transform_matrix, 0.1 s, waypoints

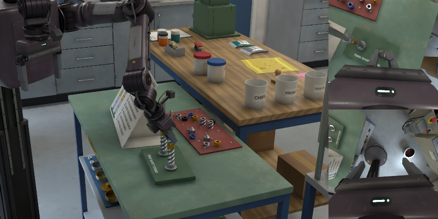R 396 -201 468, 0 0 -100, 0 -100 0, 110. L 542 230 148, 18 47 -87, 94 -35 0, 26. Base. Camera 1398 -1026 924, -53 75 -40, 82 58 0
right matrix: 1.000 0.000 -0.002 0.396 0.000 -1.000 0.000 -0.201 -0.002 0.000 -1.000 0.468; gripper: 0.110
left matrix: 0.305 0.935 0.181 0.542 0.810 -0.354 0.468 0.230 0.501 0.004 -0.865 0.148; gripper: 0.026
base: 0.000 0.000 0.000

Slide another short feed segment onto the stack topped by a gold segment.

right matrix: 1.000 0.000 -0.001 0.396 0.000 -1.000 0.000 -0.201 -0.001 0.000 -1.000 0.468
left matrix: 0.316 0.932 0.179 0.542 0.806 -0.363 0.467 0.230 0.500 -0.004 -0.866 0.147; gripper: 0.034
